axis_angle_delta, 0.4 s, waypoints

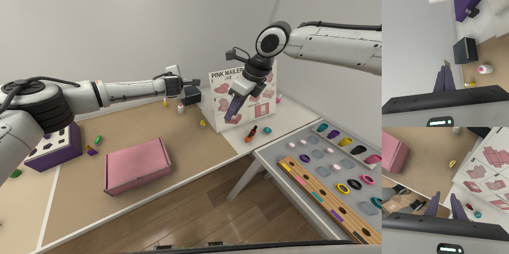R 517 -182 991, 12 11 -99, 66 -75 0, 34. L 773 17 1006, 91 -9 -39, -40 -21 -89, 0. Base. Head -3 47. Camera 151 -4 1322, 68 -4 -73, -5 -100 0

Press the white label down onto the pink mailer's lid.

right position: 0.0 0.1 0.0; rotation: -0.34 -0.91 -0.23 0.2
left position: -0.1 0.1 0.1; rotation: -0.39 -0.59 0.71 0.2; gripper: 0.0
base: -7.2 -0.6 10.9
head: 0.1 0.0
